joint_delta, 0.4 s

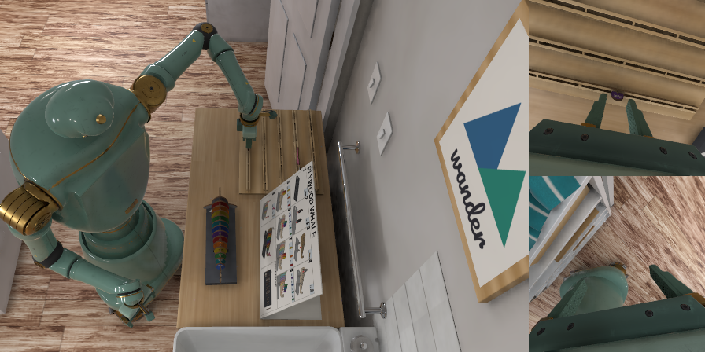R joints -4 5 -8 106 39 -111 45, 320 -221 610, 0 0 -100, 0 -100 0, 110. L joints 67 96 -75 124 109 -88 87, 339 448 865, 0 0 -100, 53 -84 -1, 35. Torso joints 270. Base. Camera 842 -410 2200, -24 48 -85, 85 52 5

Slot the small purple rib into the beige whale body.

L482491481488465547482500 B500500500
